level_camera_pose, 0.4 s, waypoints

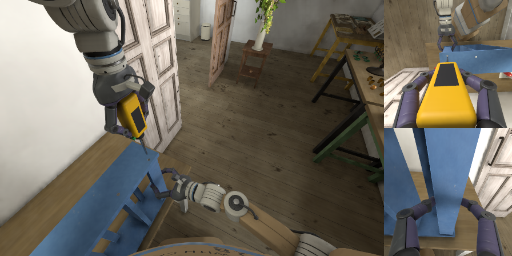R -133 591 254, -85 34 40, 43 0 90, 43, tips 0 -29 145, 0 30 145. L -139 279 255, 2 100 -2, -44 -1 -90, 34, tips 0 25 145, 0 -26 146. Base. Camera 802, 0 75 66, 100 0 0
R467648313415534540543500590043t500500500i500500500 L465570314502600498456499410034t500500500i500500500 B500500500

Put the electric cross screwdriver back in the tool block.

R467648313415534540542500591047t500497500i500503501 L465570314502600498456499410020t500463481i500552468
